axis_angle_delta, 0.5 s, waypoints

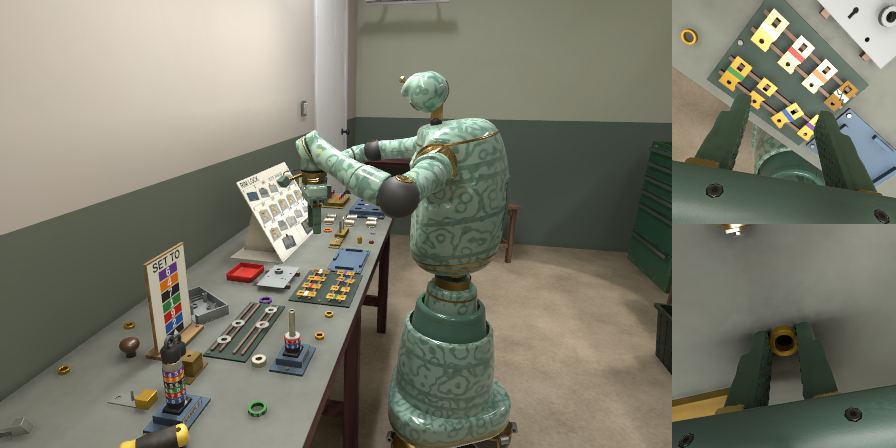R 619 -295 13, 1 1 -100, 3 100 1, 20. L 391 399 199, -1 -1 -100, 48 -88 1, 50. Base. Camera 68 1474 558, 23 -93 -30, -97 -24 0

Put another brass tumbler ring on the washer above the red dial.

right position: -0.6 0.8 15.1; gripper: 0.0
base: 0.0 0.0 0.0
